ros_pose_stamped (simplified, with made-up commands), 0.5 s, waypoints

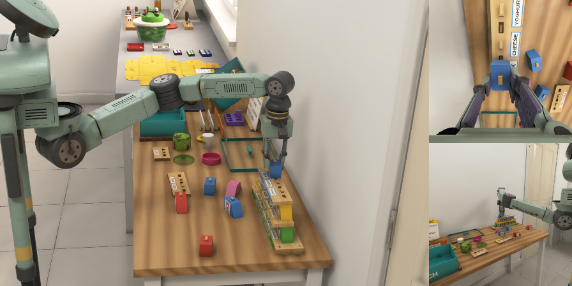R 835 -96 158, 0 0 -100, -99 14 0, 31. Base. Camera 218 -1609 926, 25 88 -40, 96 -26 3
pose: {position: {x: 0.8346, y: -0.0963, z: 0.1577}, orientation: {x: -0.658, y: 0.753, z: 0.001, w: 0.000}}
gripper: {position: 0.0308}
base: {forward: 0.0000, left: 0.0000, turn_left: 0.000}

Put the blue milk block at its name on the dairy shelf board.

pose: {position: {x: 0.8346, y: -0.0963, z: 0.1567}, orientation: {x: -0.657, y: 0.754, z: 0.001, w: 0.001}}
gripper: {position: 0.0430}
base: {forward: 0.0001, left: 0.0001, turn_left: 0.000}
